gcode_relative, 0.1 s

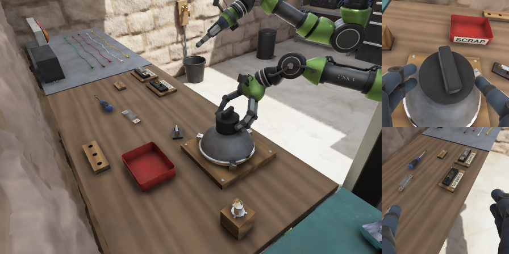R 530 -431 283, 62 -44 -65, -57 -82 0, 126, tips 0 -75 146, 12 74 147, -12 74 147. L 557 -66 140, 69 26 -67, 35 -93 0, 85, tips 0 53 145, 12 -49 147, -12 -49 147. Camera 782 540 589, -13 -79 -59, -98 21 -7

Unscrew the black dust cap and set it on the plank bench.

T2 G91 G1 X0.0 Y0.0 Z0.0 A-0.1 B0.2 C-4.0 S83.3
